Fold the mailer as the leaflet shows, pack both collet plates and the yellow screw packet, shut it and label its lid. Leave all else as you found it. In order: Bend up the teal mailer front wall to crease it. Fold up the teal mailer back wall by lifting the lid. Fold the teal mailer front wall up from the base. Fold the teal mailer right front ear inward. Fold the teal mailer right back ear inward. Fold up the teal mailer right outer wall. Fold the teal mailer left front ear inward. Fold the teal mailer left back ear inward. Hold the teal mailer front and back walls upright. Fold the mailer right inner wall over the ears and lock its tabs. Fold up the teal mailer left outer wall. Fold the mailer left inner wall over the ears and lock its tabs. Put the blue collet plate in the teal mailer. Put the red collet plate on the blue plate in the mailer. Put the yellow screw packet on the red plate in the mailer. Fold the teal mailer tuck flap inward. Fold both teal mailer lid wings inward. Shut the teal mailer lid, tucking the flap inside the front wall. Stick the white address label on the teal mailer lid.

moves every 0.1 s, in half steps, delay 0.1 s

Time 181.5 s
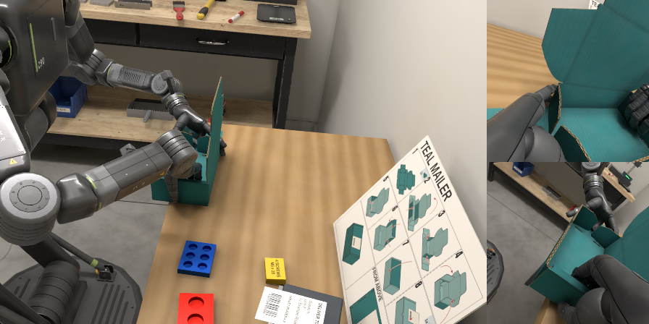C534 R476691490498600500509500600005t515539622i521558624m504559624r488563620l472560610e424640411 L480690541489552415401500512096t515521620i528360601m504361614r490462559l480463554e394673625

R500446504t500499500i499502500m500502500r500503500l500504500
R506420498t500499500i500503500m500503500r500503500l500504500
R512416491498500502500t500500499i500502500m500502500r500501500
R517440485496500506500i500501500r500498500
R521470483494500508500t500498500i500501500l500503500
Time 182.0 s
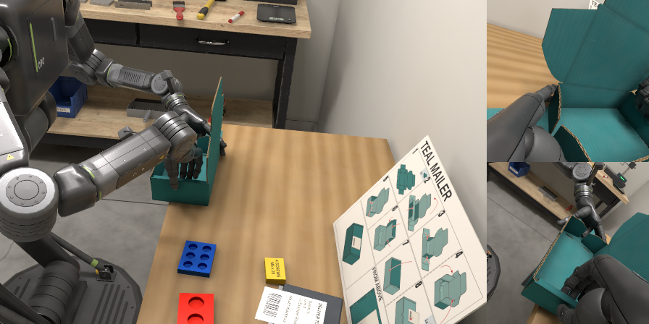C534 R477677490499600500510500599011t515536622i520562624m504562624r488566621l472565610e427634410 L480690541489552415401500512096t515521620i528360601m504361614r490462559l480463554e394673625

R517502485t500496501i500502500m500501500r500499501l500504500
R512520491t500494502i500503501m500502501r500501501
R504524496t500495502m500503501
R502520498i501502501
Ri501502501m499506504
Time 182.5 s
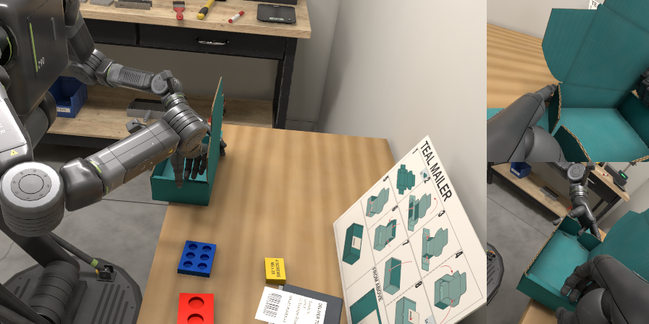C534 R480676488496600499510502599016t515531624i520564625m505561622r488565621l472568610e428634410 L480690541489552415401500512096t515520620i528359601m504361614r490462559l480463554e394673625

Rm499507505
Rm499508506
R502516494m499509506
Ri500499500m499511507
R502512498t500495500i500503500m499517507r500505500l500504500
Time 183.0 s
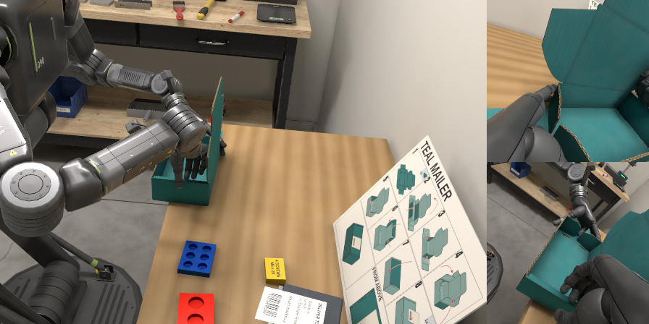C534 R480676488497600499510502599018t515529624i521566626m504560622r488565621l472568610e428634410 L480690541489552415401500513096t515519620i527359601m504361614r490462559l480463554e394673625

R502500502496500500500t500489500i500509500m499524506r500511500l500509500
R504492508496498498500t500484500i500515500m499533505r500512500l500514500
R503488512496498496500t500482500i500518500m499541502r500514500l500517499
R503488514494498490500t500481500i500518500m500521498r500516500l501514499
R501496518487500485500t500482500i500518500r500518500l501513497
